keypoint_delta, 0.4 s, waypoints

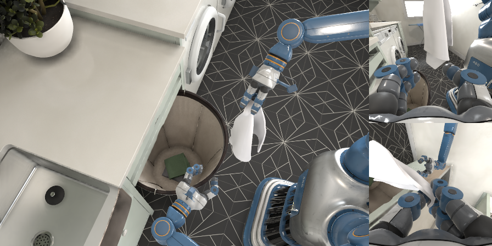R 168 768 421, -46 57 -68, -32 -82 -47, 0, tips 0 -7 117, 17 9 120, -21 5 118. L 32 977 260, 60 10 79, 80 0 -60, 40, tips 0 32 116, 15 -30 117, -15 -30 117. Camera 1898, -3 90 43, 100 4 0

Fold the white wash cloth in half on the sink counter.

R511498500465500532461500536t500518487i498483491m506488493 L495501501497498504496498502t500500500i500500500m500500500
